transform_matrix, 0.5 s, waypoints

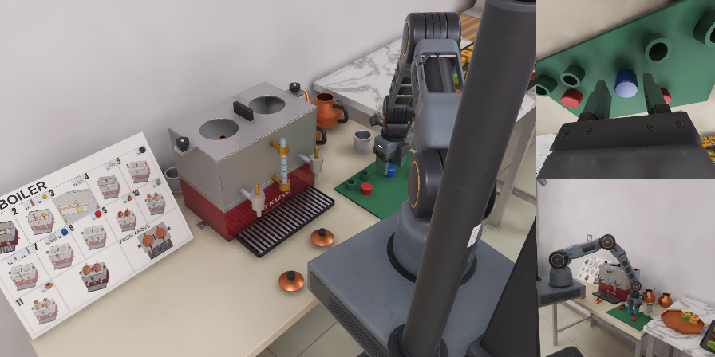R 441 -304 772, 0 0 -100, -2 -100 0, 50. Base. Camera -268 540 1604, 66 -40 -63, -55 -83 -5
matrix: 1.000 -0.023 -0.002 0.441 -0.023 -1.000 0.001 -0.304 -0.002 -0.001 -1.000 0.772; gripper: 0.050
base: 0.000 0.000 0.000

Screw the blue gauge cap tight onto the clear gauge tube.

matrix: 1.000 -0.023 -0.001 0.441 -0.023 -1.000 0.000 -0.304 -0.001 0.000 -1.000 0.760; gripper: 0.010
